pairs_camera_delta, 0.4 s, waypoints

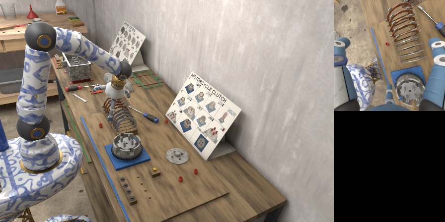R -266 -44 1300, -35 48 80, 82 57 3, 142, tips 0 -94 139, 81 47 140, -81 47 140. Base. Camera 919, 7 -83 -56

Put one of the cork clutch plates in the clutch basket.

position x=+16 y=-19 z=+84 rotation rx=+0.5 ry=+11.4 rz=+32.1 thumb thumb_x=+0 thumb_y=+0 thumb_z=+0 index index_x=+0 index_y=+0 index_z=+0 middle middle_x=+0 middle_y=+0 middle_z=+0 | base forward=+0 left=+0 turn_left=+0.0
